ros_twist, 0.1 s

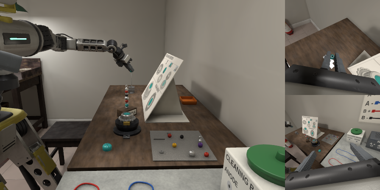R 321 -336 313, 66 65 -38, 73 -68 9, 110. L 359 695 152, 46 52 -72, 75 -66 0, 14. Base. Camera 544 -606 346, -8 96 -27, 100 8 0

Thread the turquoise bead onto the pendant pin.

right_twist: {linear: {x: 0.000, y: 0.000, z: 0.000}, angular: {x: 0.00, y: 0.00, z: 0.00}}
right_gripper: {position: 0.110}
left_twist: {linear: {x: -0.004, y: 0.000, z: -0.009}, angular: {x: 0.00, y: 0.00, z: 0.00}}
left_gripper: {position: 0.009}
cmd_vel: {linear: {x: 0.000, y: 0.000}, angular: {z: 0.00}}
